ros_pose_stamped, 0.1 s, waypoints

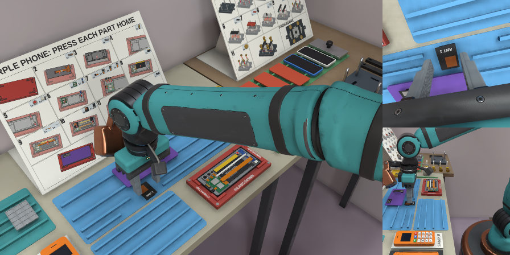R 594 -112 25, 0 -1 -100, 36 93 -1, 42. Camera 264 336 702, 32 -66 -68, -90 -44 0
pose: {position: {x: 0.5941, y: -0.1125, z: 0.0254}, orientation: {x: -0.183, y: -0.983, z: 0.003, w: 0.001}}
gripper: {position: 0.0420}

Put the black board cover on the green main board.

pose: {position: {x: 0.5964, y: -0.1098, z: 0.0239}, orientation: {x: -0.183, y: -0.983, z: 0.004, w: -0.004}}
